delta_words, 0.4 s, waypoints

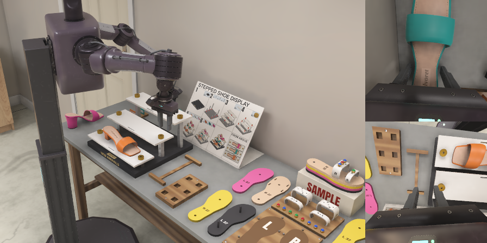R -71 887 1599, 0 100 0, -81 0 59, 36. L -75 1084 2133, 1 100 0, -73 0 -68, 68. Base. Camera 1106, 0 48 88, 100 -1 0

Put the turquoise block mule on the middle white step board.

R right 1 up 1 L right 1 down 1 away 1 close 9 B500500500
